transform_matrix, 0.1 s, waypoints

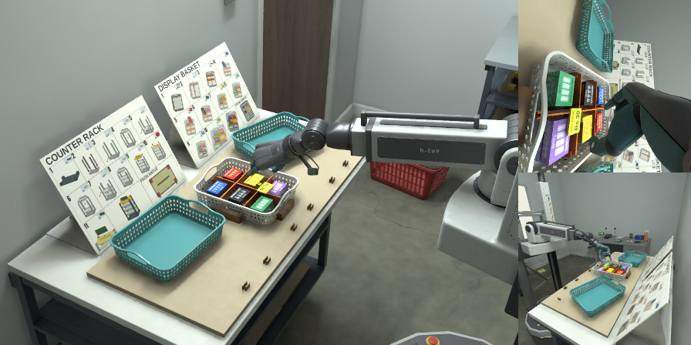R 663 220 126, 50 -32 -80, 54 84 1, 34, tips 15 11 122, 15 84 123, 6 37 86, -9 31 78, -18 32 70. Base. Camera -297 1367 1139, 54 -63 -56, -76 -65 1
matrix: -0.670 0.545 0.505 0.663 0.444 0.839 -0.316 0.220 -0.595 0.013 -0.803 0.126; gripper: 0.034; thumb: 0.015 0.011 0.122; index: 0.015 0.084 0.123; middle: 0.006 0.037 0.086; ring: -0.009 0.031 0.078; little: -0.018 0.032 0.070
base: 0.000 0.000 0.000

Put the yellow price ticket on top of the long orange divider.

matrix: -0.720 0.392 0.573 0.661 0.312 0.920 -0.237 0.218 -0.620 0.008 -0.784 0.126; ring: -0.009 0.031 0.077
